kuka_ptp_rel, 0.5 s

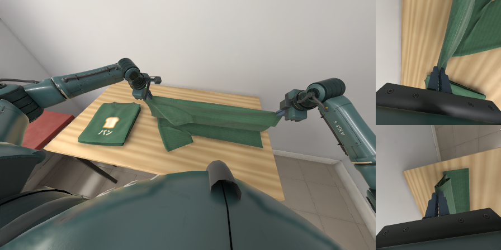R joints 44 41 -32 92 -137 86 -65, 585 -305 227, 45 1 -89, -89 -1 -45, 4. L joints 75 55 -81 91 64 -66 -49, 586 322 222, 44 2 -90, -90 -2 -44, 4. Torso joints 504. Base. Head 12 50. Camera 105 16 627, 63 13 -77, 21 -98 0

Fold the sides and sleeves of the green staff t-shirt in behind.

R: PTP_REL {A1 -8.40, A2 2.76, A3 1.89, A4 6.58, A5 -1.62, A6 -3.17, A7 2.61}
R: GRIP(0.0)
L: PTP_REL {A1 -4.19, A2 3.73, A3 -1.25, A4 6.57, A5 -4.66, A6 3.23, A7 5.14}
L: GRIP(0.0)
